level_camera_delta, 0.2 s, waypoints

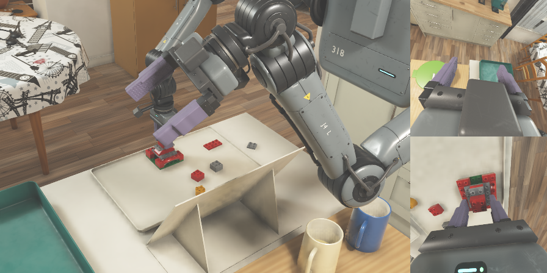R -110 903 1306, 0 100 0, -59 0 81, 48. L -66 345 570, -76 58 -30, -47 -17 86, 94. Base. Camera 984, 2 56 83, 100 -3 0

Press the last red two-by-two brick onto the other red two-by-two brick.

R500484500500500500500 L500500500 B500500500
